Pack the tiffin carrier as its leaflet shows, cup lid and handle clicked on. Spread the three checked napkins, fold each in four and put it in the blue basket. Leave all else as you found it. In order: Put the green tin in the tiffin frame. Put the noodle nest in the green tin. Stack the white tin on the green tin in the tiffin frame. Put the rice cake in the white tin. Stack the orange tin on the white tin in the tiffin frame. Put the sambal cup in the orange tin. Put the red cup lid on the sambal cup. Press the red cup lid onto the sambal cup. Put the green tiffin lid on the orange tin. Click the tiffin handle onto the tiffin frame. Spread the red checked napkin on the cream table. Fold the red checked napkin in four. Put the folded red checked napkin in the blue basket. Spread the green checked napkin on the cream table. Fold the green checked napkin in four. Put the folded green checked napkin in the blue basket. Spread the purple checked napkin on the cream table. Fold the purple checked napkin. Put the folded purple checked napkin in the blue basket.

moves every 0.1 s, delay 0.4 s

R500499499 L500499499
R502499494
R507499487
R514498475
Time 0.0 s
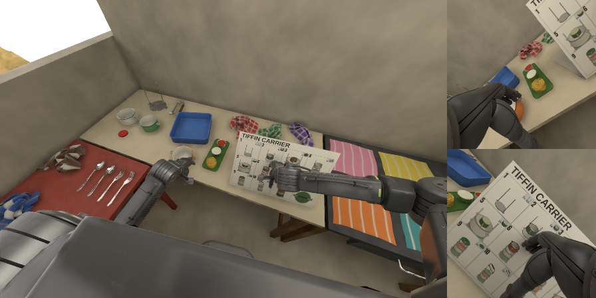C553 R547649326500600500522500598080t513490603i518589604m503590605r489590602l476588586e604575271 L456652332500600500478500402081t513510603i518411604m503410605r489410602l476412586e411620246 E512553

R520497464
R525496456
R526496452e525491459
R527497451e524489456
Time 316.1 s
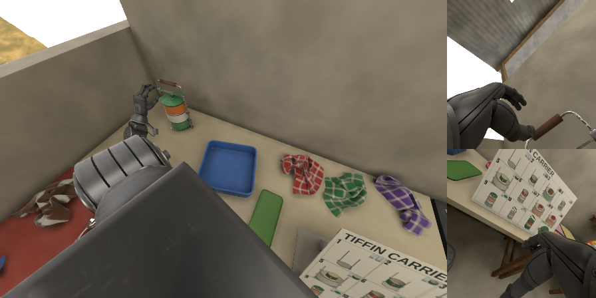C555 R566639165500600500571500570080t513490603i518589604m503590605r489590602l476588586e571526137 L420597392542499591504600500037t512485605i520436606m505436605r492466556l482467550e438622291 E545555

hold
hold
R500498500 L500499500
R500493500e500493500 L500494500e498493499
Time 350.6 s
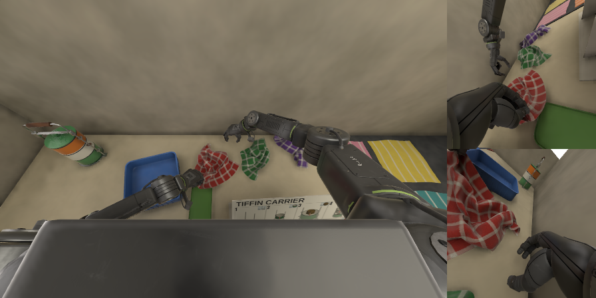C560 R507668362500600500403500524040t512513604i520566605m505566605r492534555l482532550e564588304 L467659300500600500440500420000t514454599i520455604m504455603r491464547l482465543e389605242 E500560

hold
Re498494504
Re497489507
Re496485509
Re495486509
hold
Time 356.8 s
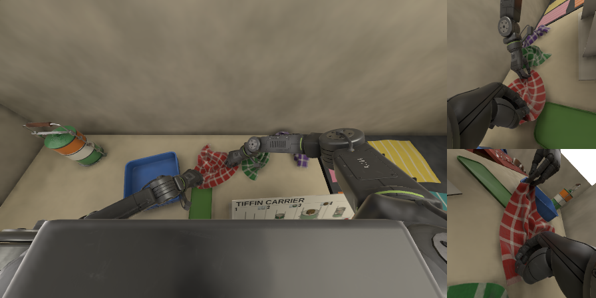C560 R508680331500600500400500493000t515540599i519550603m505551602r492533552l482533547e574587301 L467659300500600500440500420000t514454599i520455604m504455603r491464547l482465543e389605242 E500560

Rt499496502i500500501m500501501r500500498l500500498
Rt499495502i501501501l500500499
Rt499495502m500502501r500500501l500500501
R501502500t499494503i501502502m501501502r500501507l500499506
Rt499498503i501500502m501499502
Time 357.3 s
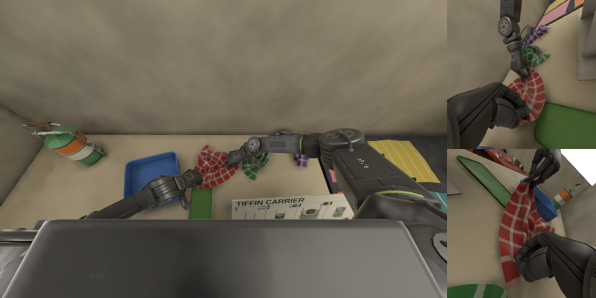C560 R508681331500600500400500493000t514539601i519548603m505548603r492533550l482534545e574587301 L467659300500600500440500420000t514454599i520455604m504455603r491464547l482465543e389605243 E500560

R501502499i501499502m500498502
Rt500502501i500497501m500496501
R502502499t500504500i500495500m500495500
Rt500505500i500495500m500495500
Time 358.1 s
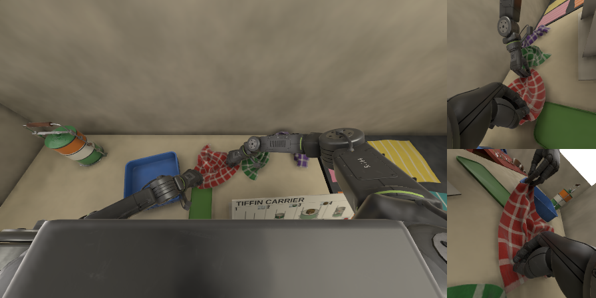C560 R508680331500600500400500493000t513535605i520544606m505544605r492534556l482533550e574587301 L467659300500600500440500420000t514454599i520455604m504455603r491464547l482465543e389605243 E500560

Rt502524490i495488495m498491494l501500498
R500501498t502525489m498490494r500500497
Rl501500498
R500501498r500500498
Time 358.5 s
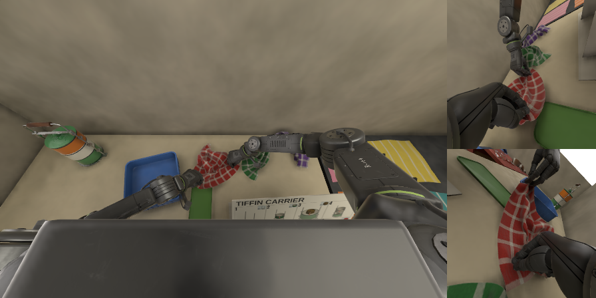C560 R508680331500600501400501493000t513537605i521542606m506540605r492534556l482533550e574587301 L467659300500600500440500420000t514454599i520455604m504455603r491464547l482465543e389605243 E500560

R500502499r500500498l500500498
Ri495489495r500500498l500500498
Rr500500498
Rr500500498l500500498
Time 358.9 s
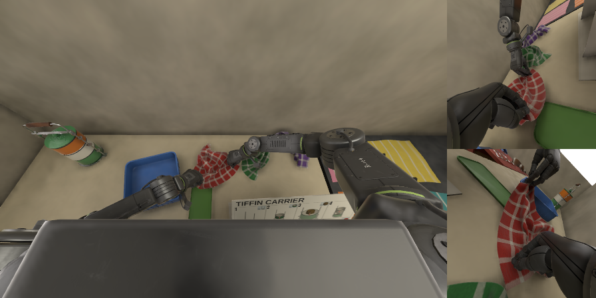C560 R508680331501600501400501493000t514539605i521541605m506539604r492534552l483533547e574587301 L467659300500600500440500420000t514454599i520455604m504455603r491464547l482465543e389605243 E500560

Ri496488494r500500498l500501498
Rr500500498
Rr499501498
Ri498486494l500501499
hold
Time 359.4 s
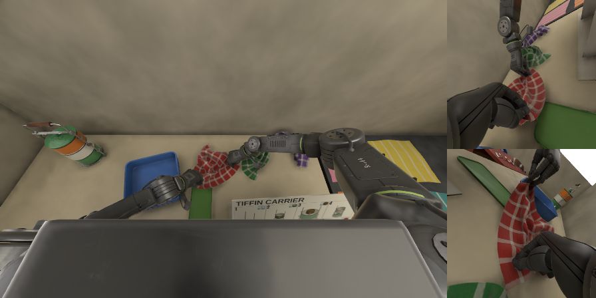C560 R508680331500600500400501493000t514539605i520542605m506539604r492534549l482533544e574587301 L467659300500600500440500420000t514454599i520455604m504455603r491464547l482465543e389605243 E500560

R501501499r500501499
R501498498l500501500
R501493498t502523490i497487494m498492496
R500489499t501510496i500497499m499501499r500500501l500500501
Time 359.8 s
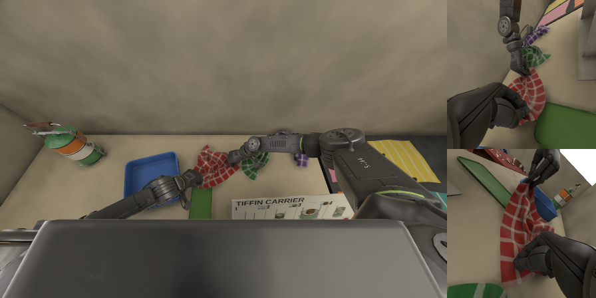C560 R508680331500600500400500493000t513539605i519542606m506538604r491535548l482534543e574587301 L467659300500600500440500420000t514454599i520455604m504455603r491464547l482465543e389605243 E500560

R500486499t499488501i503515502m500517502r500499505l500499503 L499499499
R498489499t500478500i502522500m501527501l501498506 L496498498
R495491498t499473500i500521499m501522501r500499506l500499504 L492497498
R493494498t499479499i499514498m500516500 L489497497
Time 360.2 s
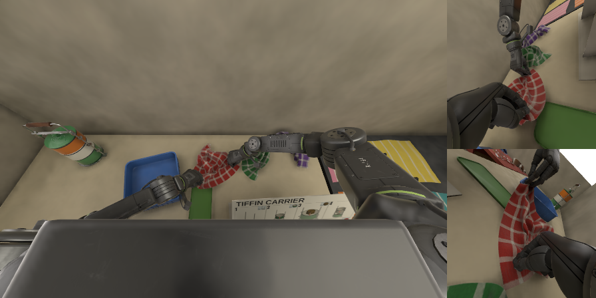C560 R508678331500600501400500493000t513539605i518544606m505538604r492535547l482535543e575586301 L467659300500600500440500420000t514454599i520455604m504455603r491464547l482465543e389605242 E500560

R493494498l500500501 L487497497
R493495498r500500502l500500501 L486497497
R493495498r500500501 L487497497
R493495498l500500501 L487497497
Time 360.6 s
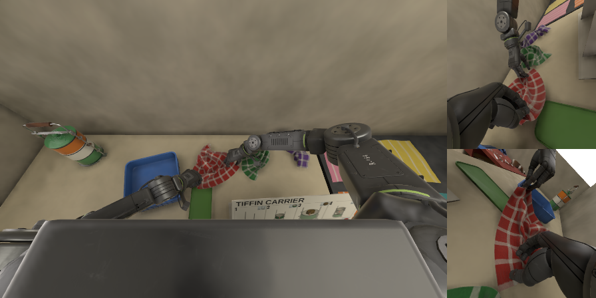C560 R506675330500600501400500493036t513516605i520565606m506563605r492534554l482533548e575583303 L465658299500600500440500420000t514454599i520455604m504455603r491464547l482465543e387603242 E500560

R493495498 L487497497
R493495498 L487497497
R493495498l501499501 L488497497
hold
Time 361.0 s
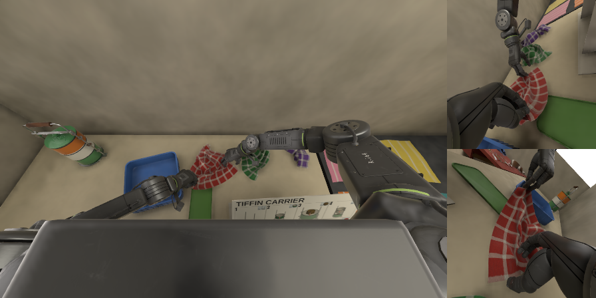C560 R504674330501600500400501493044t512511604i520568605m506567605r492534555l482533549e574582304 L460657299500600500440500420000t514454599i520455604m504455603r491464547l482465543e383599241 E500560

L496498499
L499499499
hold
hold
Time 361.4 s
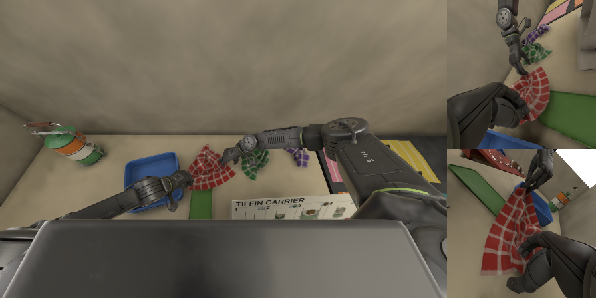C560 R502672330500600501400500493044t512511604i520568605m506567605r492534555l482533550e573581305 L456656298500600500440500420000t514454599i520455604m504455603r491464547l482465543e380595241 E500560

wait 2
R500500496500502500500
R500502493500504501500
R499504489500507502500
R499505486500510503500e501496502
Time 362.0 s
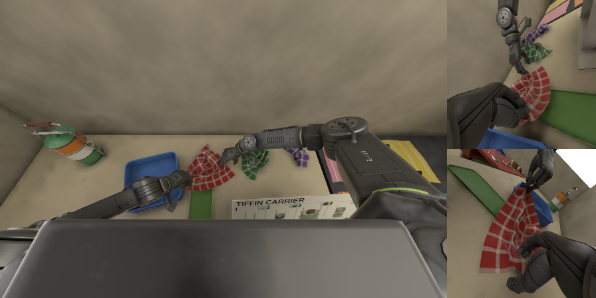C560 R502672330500600500400500493044t512511604i520568605m506567605r492534555l482532550e573581305 L456656298500600500440500420000t514454599i520455604m504455603r491464547l482465543e380594241 E500560

R498506484500512503500
R498506484500512503500
R499509485500509503500
R500511488
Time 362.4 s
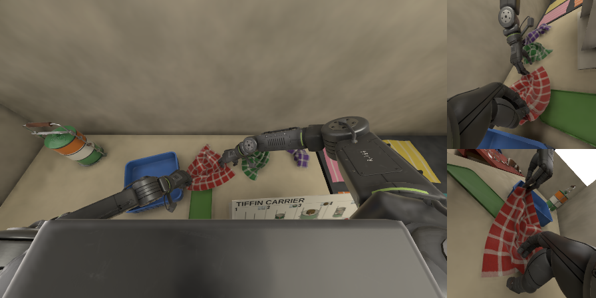C560 R501674326498600500400498501044t512511604i520568605m506567605r492534555l482532550e574580305 L456656298500600500440500420000t514454599i520455604m504455603r491464547l482465543e380594241 E500560

R501512491500503501500
R501510494500501500500
hold
hold
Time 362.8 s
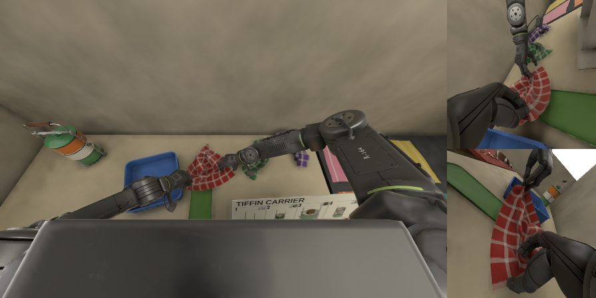C560 R501677323496600501401496511044t512511604i520568605m506567605r492534555l482532550e572578306 L456656298500600500440500420000t514454599i520455604m504455603r491464547l482465543e380594241 E500560

hold
hold
hold
hold
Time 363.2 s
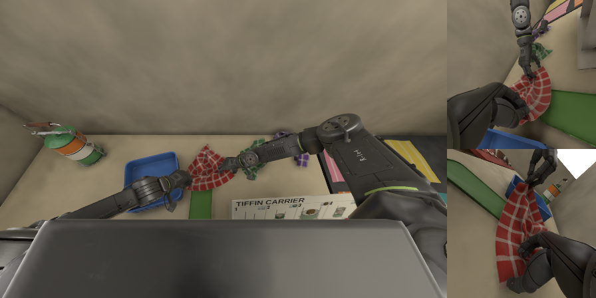C560 R501679321496600501401496512044t512511604i520568605m506567605r492534555l482532550e572580306 L456656298500600500440500420000t514454599i520455604m504455603r491464547l482465543e380594241 E500560

R500501499m499500500
R500502499
R500503499
R501503499
Rt500501500
Rm500501499
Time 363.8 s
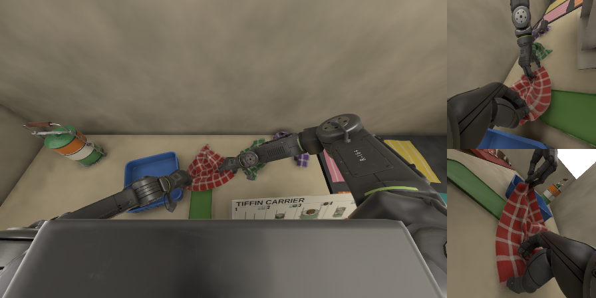C560 R501679321496600501401496512044t512511604i520568605m505567605r492534555l482532550e572581305 L456656298500600500440500420000t514454599i520455604m504455603r491464547l482465543e380594241 E500560

R500502498
hold
R500501498m501500500
Rt500501501
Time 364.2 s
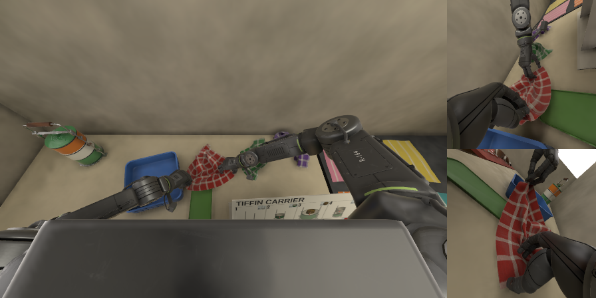C560 R501680322496600501401496512044t513511604i520568605m505567605r492534555l482532550e571581306 L456656298500600500440500420000t514454599i520455604m504455603r491464547l482465543e380594241 E500560

Rm500500501
hold
R500502498
Rt499500500
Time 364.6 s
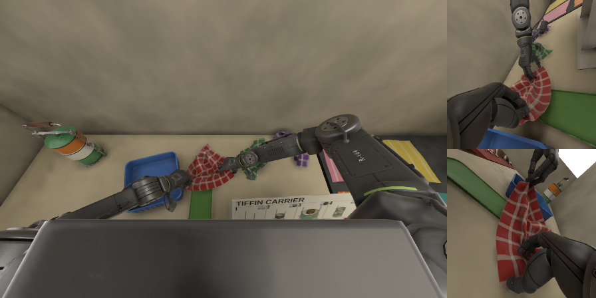C560 R501680322496600501401496512044t513511605i520568605m506568605r492534555l482532550e571580306 L456656298500600500440500420000t514454599i520455604m504455603r491464547l482465543e380594241 E500560

hold
Rm500499500
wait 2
R500502498500500500500
R500502498500500498500
R499501498t498500500
R500501498
hold
R501501498500500500500m500501500
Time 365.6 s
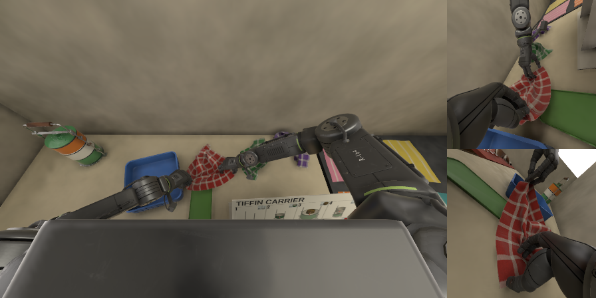C560 R501680322497600500401497512043t513511605i520568605m505567605r492534555l482532550e570579307 L456656298500600500440500420000t514454599i520455604m504455603r491464547l482465543e380594241 E500560

hold
hold
R500502499
hold
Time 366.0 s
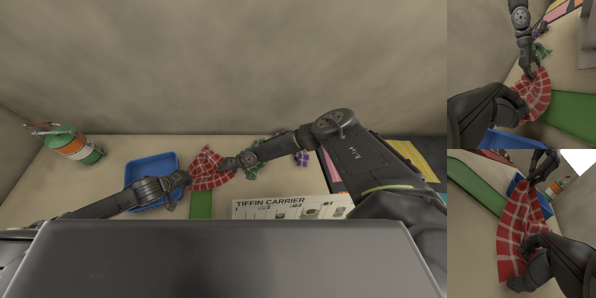C560 R501680322499600500401499512044t512511605i520568605m505567605r492534555l482532550e568578308 L456656298500600500440500420000t514454599i520455604m504455603r491464547l482465543e380594241 E500560

Rm501501500
Rt499501499
hold
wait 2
Rm500501501
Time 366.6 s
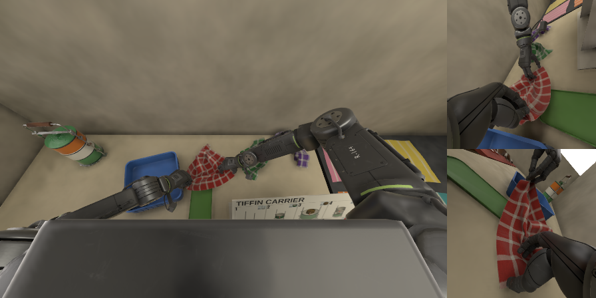C560 R501680322499600500401499512044t513511604i520568605m506568605r492534555l482532550e568578309 L456656298500600500440500420000t514454599i520455604m504455603r491464547l482465543e380594241 E500560

Rt499501501
Rt500501501i500499500
R501502498t501506500i500497500m499498500
Rt501515498i499493499m499493499r500500498l500500498
Rt502524495i499489498m499489497
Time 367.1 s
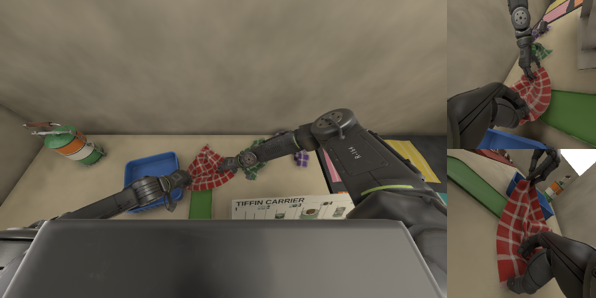C560 R501680322499600500401499512044t512511604i520568605m506567605r492534555l482532550e568578308 L456656298500600500440500420000t514454599i520455604m504455603r491464547l482465543e380594241 E500560

Rt502522495i499490498m500489497r500500497l501500498
Ri500491499m500491499l501500498
Rt500502500i500496500m500496500r500500498
Rt499496503i500498501m500499502r500500498l500500498
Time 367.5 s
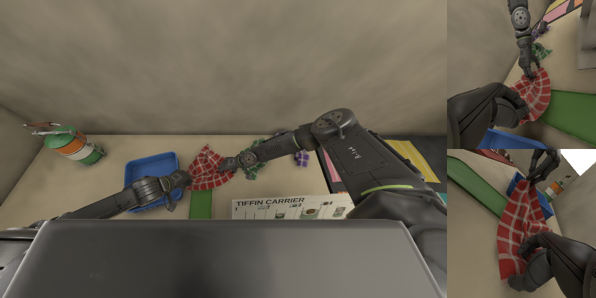C560 R501680322499600500401499512025t513523603i519561604m505561604r492534554l482532549e568578308 L456656298500600500440500420000t514454599i520455604m504455603r491464547l482465543e380594241 E500560

R501502498t499494503i500500501r500500498l500500498
Rt499495502r500500498
Rt500496502r500501498l500501499
Rr500501499
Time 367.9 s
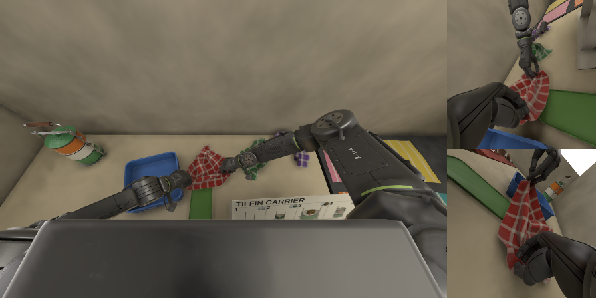C560 R501680322499600500401498512009t514532602i519554604m505554603r492534551l483533546e568578308 L456656298500600500440500420000t514454599i520455604m504455603r491464547l482465543e380594241 E500560

Rt500496501i501501501r500501501l500501501
Rt500495501i501502501m500502501l500500501
Rt499491501i501504501m500505501r500500502l500500501
Rt499489502i500507501m500507502r500498503l500500501
R501502498t499489501i500508501m500508501r500498503l500500501
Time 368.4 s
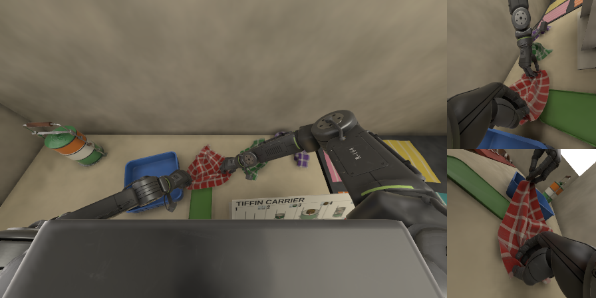C560 R501680322498600500401498512011t513530603i519553604m505553604r492534550l482534545e568579308 L456656298500600500440500420000t514454599i520455604m504455603r491464547l482465543e380594241 E500560

Rt500489501i500508501m500507501l500500501
Rt500490501i501507500m501507501r500500501l500500501
Rt500491501r500501502l500499503
Rt500495501i501503500
R501502498t500503500i500498500m500499500
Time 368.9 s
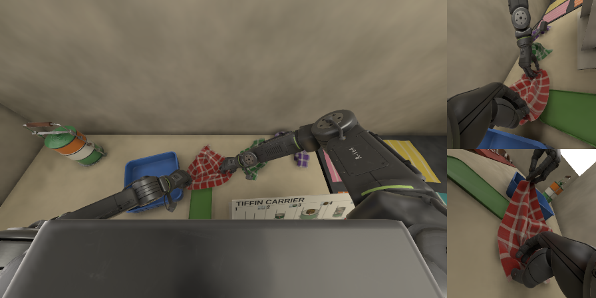C560 R501680322499600500401498512023t512523604i519558605m505559604r492533553l482533547e568578308 L456656298500600500440500420000t514454599i520455604m504455603r491464547l482465543e380594241 E500560

Rt501513498i499493499m499494499r500501498l500500499
Rt502522494i499489498m499490497r500500497l501500498
Rt502522493i499489498m499490497
Rt502516494i499491498m500492498r500500498l501501498
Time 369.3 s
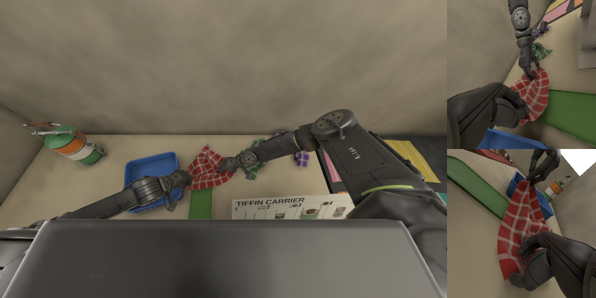C560 R501680322499600500401499512032t512518604i520564605m506562605r492533555l482533549e568578308 L456656298500600500440500420000t514454599i520455604m504455603r491464547l482465543e380594241 E500560

Rt501506498i499494499r500500498l501500498
R501501498t500498502i500498500m500499501r500500498l500500498
R501502498t499495503i500499501m500500501r500500498l500500498
Rt499494503i500500501m500501501r499500498l500500498
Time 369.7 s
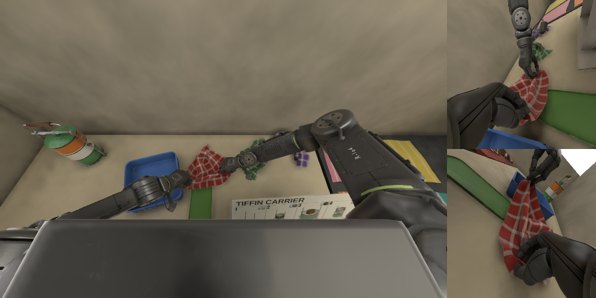C560 R501680322499600500401499512001t514539599i519553603m505552602r492534553l483533548e568579308 L456656298500600500440500420000t514454599i520455604m504455603r491464547l482465543e380594241 E500560

Rt499494503m500501501r499500498l500501498
Rt499495502i501501501r500501499l500501499
Rt500496502i501502501m500502502r500501500l500501500
Rt500496501l500500501
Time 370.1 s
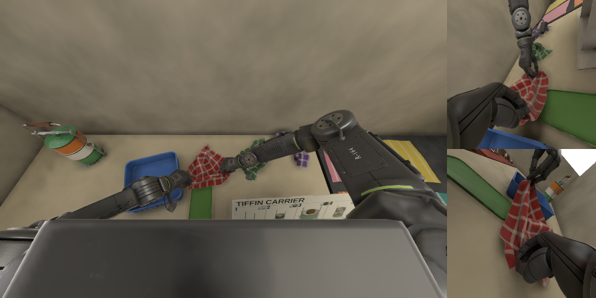C560 R501680322498600500401498512001t514537600i519551603m505551603r492534550l482533545e568579308 L456656298500600500440500420000t514454599i520455604m504455603r491464547l482465543e380594241 E500560

Rt500493502i500503502m500503502r500500502l501499502
Rt499491502i500504502m500504502r500499505l500499504
Rt499491502i501504501m500505502
R501502498t499491502i501505501
Rt500491502i501506501m501505502r500500502l500500501
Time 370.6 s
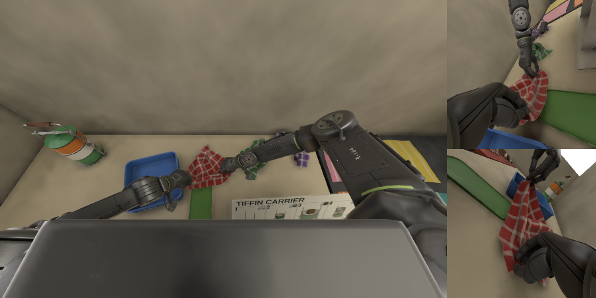C560 R501680322498600500401498512006t513532603i519551604m505551604r492534550l482534545e569579308 L456656298500600500440500420000t515454599i520455604m504455603r491464547l482465543e380594241 E500560

Rt500491502i501505501m501506502l500500501
Rt500494501i501503500m501503501l500500502
Rt500496501i500499500m500501501
R501502498t500498501i500499500m500501501
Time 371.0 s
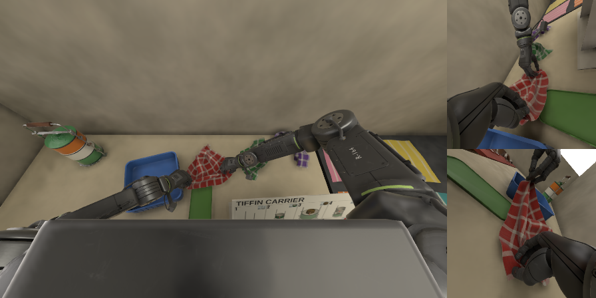C560 R501680322498600500401498512014t513527604i520554605m505553605r492533554l482533548e568578308 L456656298500600500440500420000t514454599i520455604m504455603r491464547l482465543e380594241 E500560

Rt500499500
Rt501509498i499495499m500496499r500501499l501500499
Rt502518494i498491497m499492497r500500498l501500498
Rt502523491i498489496m499489496r500500497
Ri499491497l501500498
Rr500500498l500500498
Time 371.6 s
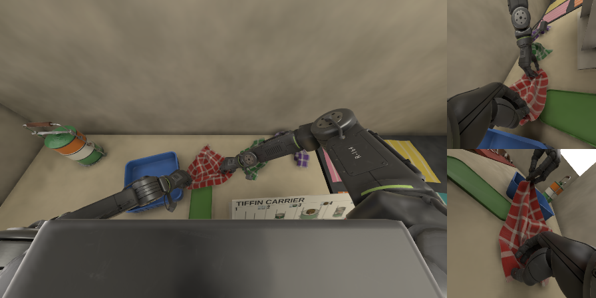C560 R501680322499600500401499512016t513526604i520556605m505554605r492533555l482533550e568578308 L456656298500600500440500420000t514454599i520455604m504455603r491464547l482465543e380594241 E500560

R501501499m500494498r500500498l500500498
R501502498t501513494m500493497r500500498l500500498
Ri499492498r500500498
Rr500500498l500501498
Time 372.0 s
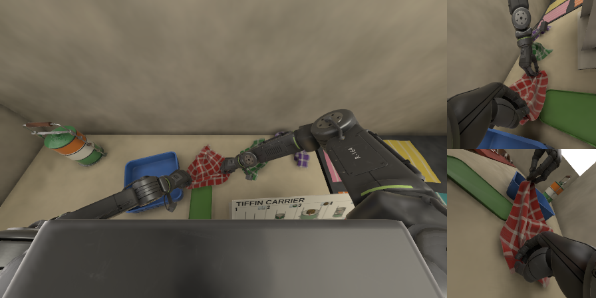C560 R501680322499600500401499512000t514538601i519550604m505548603r492534552l483533547e568578308 L456656298500600500440500420000t515454599i520455604m504455603r491464547l482465543e380594241 E500560

R501503498t501514494i499491497m500492497r500500498
Rr500501498l500501498
R501502498
Rt501515493l500501499
Ri498491497m499492497r499501499
Rl500501499
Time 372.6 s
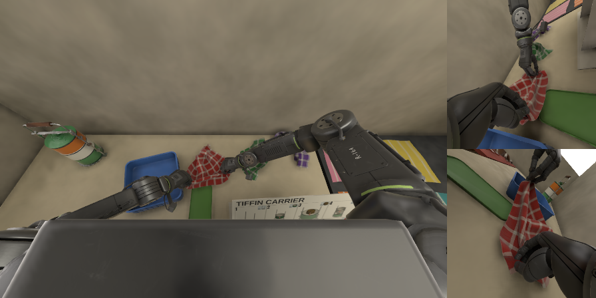C560 R500680322498600500401498512000t514537602i520549604m506548603r492534548l482534544e568579308 L456656298500600500440500420000t515454599i520455604m504455603r491464547l482465543e380594241 E500560

hold
Rr500501499
Rt502515493i499491497m500492496
Rr500501500
R501499499
R501498499t501516492
R501495499i499490496
R501489499
R501483499
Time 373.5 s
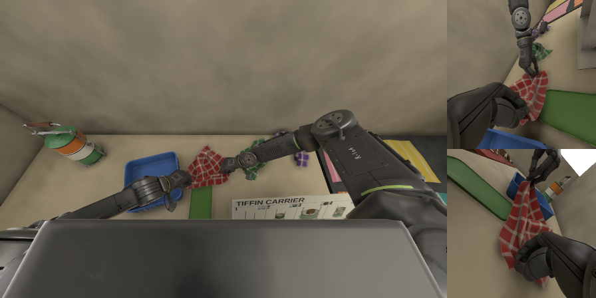C560 R500680322498600500401498512000t514537602i519549604m506547604r492536547l482535543e568578308 L456656298500600500440500420000t515454599i520455604m504455603r491464547l482465543e380594241 E500560

R501480500500502500500
R500479501499504499500m499492496
R501479502499505499500
R501480503500505499500e494476507
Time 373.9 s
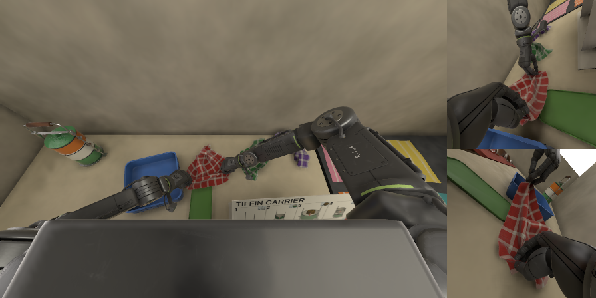C560 R501678321499600500401499512000t514538602i520547604m506546604r492536547l482535543e567574309 L456656298500600500440500420000t515454599i520455604m504455603r491464547l482465543e380594241 E500560

R502480503500505499500e503481503
R501480503500505500500e504484502
R502479503500505500500e506484501
R501479503500505500500e505484501
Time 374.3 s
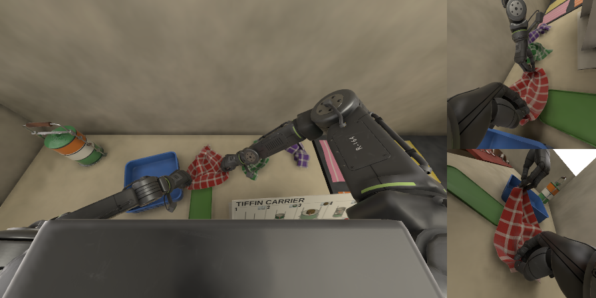C560 R501671322499600500401499516000t514538602i520547604m506546604r492536547l482535543e563564313 L456656298500600500440500420000t515454599i520455604m504455603r491464547l482465543e380594241 E500560

R501479503499506499500e504483501
R501480504499506499500e503483501
R501483503e504486500
R501487502500503500500e503489500
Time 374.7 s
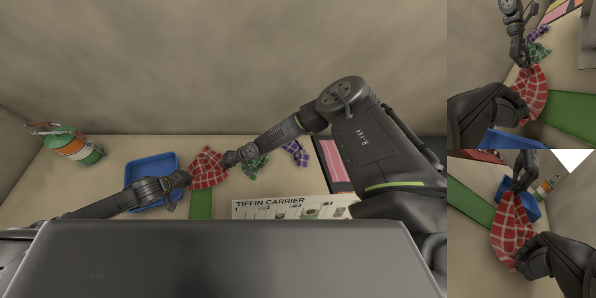C560 R501665324500600500402500522000t514538602i520547604m506546604r492536547l482535543e565558314 L456656298500600500440500420000t515454599i520455604m504455603r491464547l482465543e380594241 E500560

hold
hold
R501498499
hold
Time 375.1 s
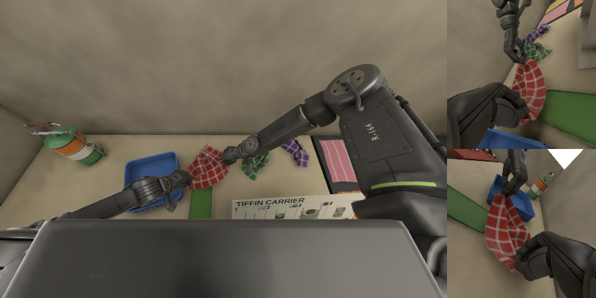C560 R501659325501600499404501527000t514538602i520547604m506546604r492536547l482535543e566554314 L456657298500600500440500420000t515454599i520455604m504455603r491464547l482465543e380594240 E500560

hold
hold
hold
R499499499
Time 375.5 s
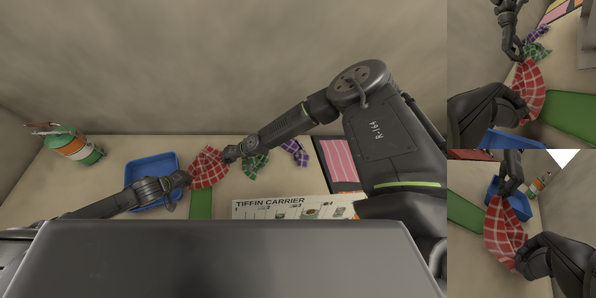C560 R501657325500600499404501529000t514538602i520547604m506546604r492536547l482535543e566552314 L456656298500600500440500420000t515454599i520455604m504455603r491464547l482465543e380594241 E500560

R493495499499500500500
R480487499495498500500
R474480500492497500500
R477481502492498500500
R486486502494499500500
R494491503496500500500
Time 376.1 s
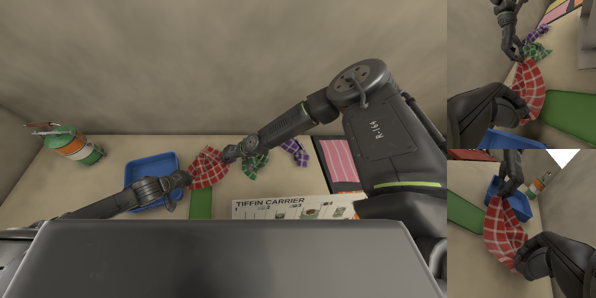C560 R500656325500600499404501529000t514538602i520547604m506546604r492536547l482535543e563551315 L456656298500600500440500420000t515454599i520455604m504455603r491464547l482465543e380594241 E500560

R498492505495501500500e498496500
R500491509494502500500e502500500
R502492514493504500500e510506499
R505493516494505500500i498492497e540535491 Le500500501
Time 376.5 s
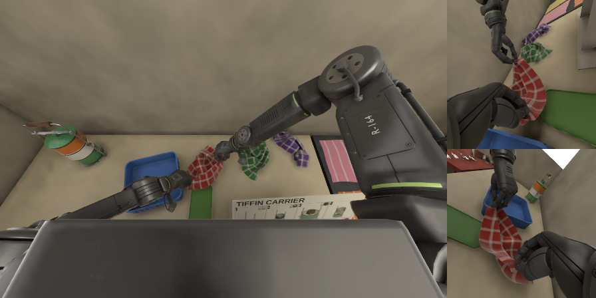C560 R493651326501600490404503526000t514538602i520547604m506546604r492536547l482535543e558547316 L456656298500600500440500420000t515454599i520455604m504455603r491464547l482465543e380594240 E500560

R508496516496506499500e542540490
R510498514498506499500e536535490
Re520520493
hold
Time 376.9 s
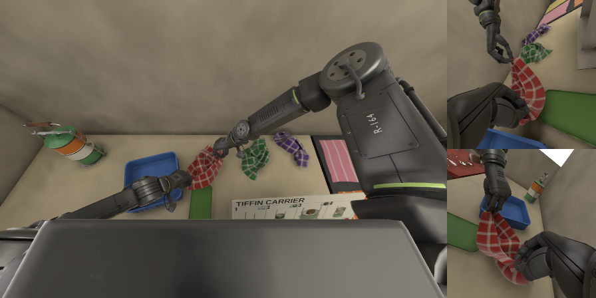C560 R492648329500599483404505528000t514538602i520547604m506546604r492536547l482535543e561548315 L456656298500600500440500420000t515454599i520455604m504455603r491464547l482465543e380594241 E500560

hold
hold
hold
hold
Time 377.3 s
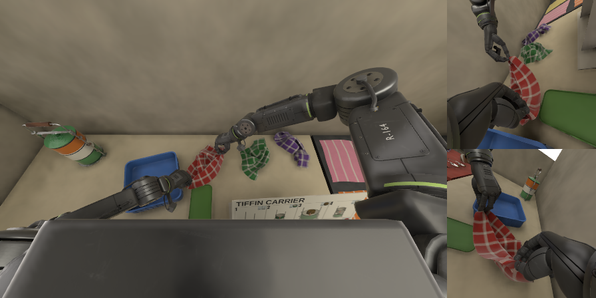C560 R494647332500598480406507533000t514538602i520547604m506546604r492536547l482535543e570557312 L455656298500600500440500420000t515454599i520455604m504455603r491464547l482465543e379594240 E500560

hold
hold
Re506511497
Re513522493
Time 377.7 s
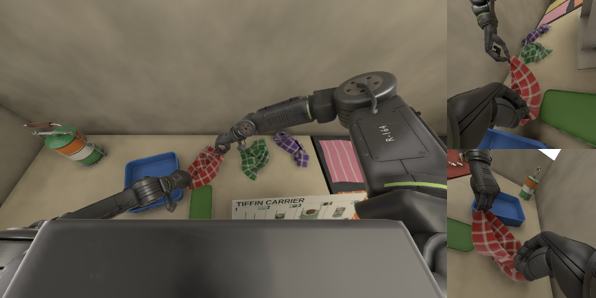C560 R494648333500598480406506533000t514538602i520547604m506546604r492536547l482535543e570557313 L456657298500600500440500420000t515454599i520455604m504455603r491464547l482465543e380594241 E500560

Re517533489
R501499499e518536486
Re516538484
Re512534485
